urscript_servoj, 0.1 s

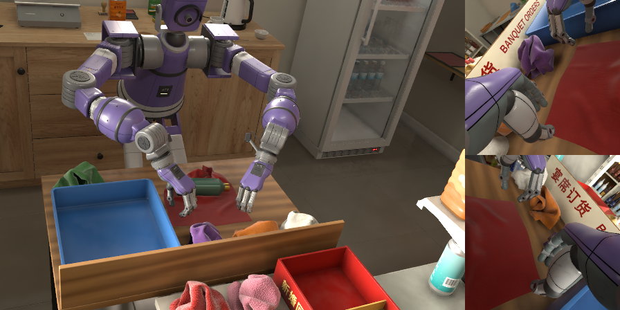R joints 120 38 -95 77 90 -46 -2, 653 -122 55, -1 0 -100, 76 65 0, 33, tips 15 23 124, 21 71 125, 4 71 125, -13 71 122. L joints 119 28 -93 64 98 -48 -15, 676 80 55, -1 0 -100, -67 74 0, 33, tips 15 -23 124, 21 -70 125, 4 -71 125, -12 -71 121. Torso joints 338. Base. Camera 1686 -533 927, -75 40 -52, 38 91 16
servoj([2.0895, 0.6579, -1.6562, 1.3437, 1.5794, -0.8079, -0.0299]) # right
rq_move(168) # right
set_thumb([0.015, 0.023, 0.124]) # right
set_index([0.021, 0.071, 0.125]) # right
set_middle([0.004, 0.071, 0.125]) # right
set_ring([-0.013, 0.071, 0.122]) # right
servoj([2.0692, 0.4878, -1.6227, 1.1171, 1.7189, -0.8413, -0.2696]) # left
rq_move(168) # left
set_thumb([0.015, -0.023, 0.124]) # left
set_index([0.021, -0.070, 0.125]) # left
set_middle([0.004, -0.071, 0.125]) # left
set_ring([-0.012, -0.071, 0.121]) # left
set_torso([0.338])
set_base([0.000, 0.000, 0.0000])

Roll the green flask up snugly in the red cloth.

servoj([2.0535, 0.6409, -1.6480, 1.3072, 1.5877, -0.7889, -0.0784]) # right
rq_move(167) # right
servoj([2.0343, 0.4678, -1.6086, 1.0773, 1.7250, -0.8282, -0.3320]) # left
set_base([0.000, 0.000, -0.0001])
